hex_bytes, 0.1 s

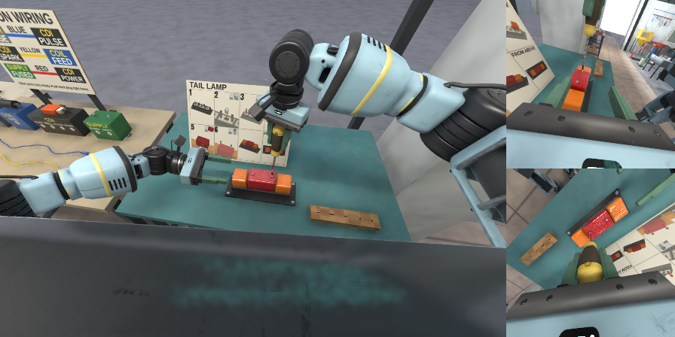R 66 341 358, -2 100 0, -83 -2 55, 32. L -86 449 344, 99 16 -7, -7 1 -100, 70. Base. Head 4 52. Camera 597, 0 79 62, 100 0 0

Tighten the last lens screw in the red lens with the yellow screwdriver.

8028087FF7FE80554BCA08008008008008008005E0800800800800800
